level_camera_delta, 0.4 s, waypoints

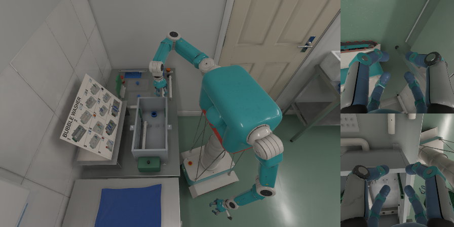R -68 879 820, 10 100 -1, 71 -8 -70, 40, tips 0 -27 123, 27 0 123, 0 27 123, -27 0 123. L 306 1469 211, -48 88 -1, -28 -16 -95, 40, tips 0 27 123, 26 0 123, 0 -26 123, -26 0 123. Base. Camera 1883, -1 81 59, 100 1 0

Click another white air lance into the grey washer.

R530550610499500479500t500499500i500500500m500500500r500500500 L501500500500500500499t500500499i500500500m500500500r500500500 B500500500
